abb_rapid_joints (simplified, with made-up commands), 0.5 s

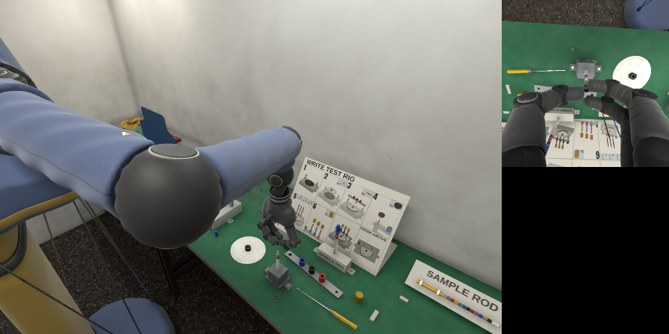R joints 87 75 -105 108 -73 -6 24, 602 -571 978, -1 0 -100, -13 99 0, 2, tips 0 -13 158, 15 12 160, -15 10 160. Torso joints 880. Base. Camera 183 -1046 1653, 48 70 -52, 80 -59 -5
MoveAbsJ [87.1,75.1,-105.1,108.0,-73.5,-6.4,24.5], v10, fine, tool0;
g_MoveTo 1.7;
Set_thumb [0.0,-13.4,158.4];
Set_index [15.2,12.2,160.1];
Set_middle [-15.2,9.5,159.9];
Set_torso [880.2];
Set_base [0.0,0.0,0.0];

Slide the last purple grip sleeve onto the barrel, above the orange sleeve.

MoveAbsJ [86.6,74.9,-105.2,107.8,-72.9,-6.8,23.9], v20, fine, tool0;
g_MoveTo 0.5;
Set_thumb [0.0,-12.7,157.9];
Set_index [15.2,11.0,159.7];
Set_middle [-15.2,9.4,160.0];
